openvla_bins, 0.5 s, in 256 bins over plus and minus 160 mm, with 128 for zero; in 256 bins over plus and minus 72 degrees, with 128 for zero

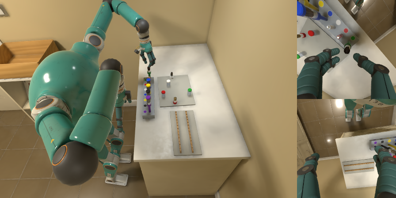R -103 61 748, 7 66 75, 10 -75 65, 126, tips 0 -75 146, 12 74 147, -12 74 147. L -2 -229 1126, 13 70 70, -66 -47 59, 31, tips 0 25 146, 12 -24 147, -12 -24 147. Base. Camera 1670, -7 -66 -75

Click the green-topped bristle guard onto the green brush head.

128 128 128 128 128 128 255 128 128 128 128 128 128 128 128 128 194 151 99 130 127 129 65 128 128 128 128 128 128 128 128 128 128 128 128
